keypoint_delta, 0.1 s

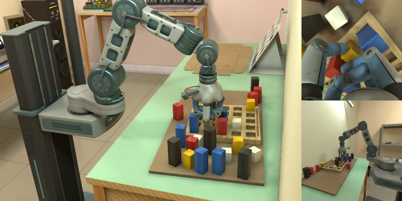R 165 609 1101, 1 100 3, 25 -3 97, 27, tips 0 -24 157, -15 0 128, 0 22 158, 23 0 97. Base. Camera 1536, -3 42 91, 100 7 0

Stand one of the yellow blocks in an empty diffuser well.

R500502500501500504499500496t500501502i498500498m500499500r501500502 B500500500
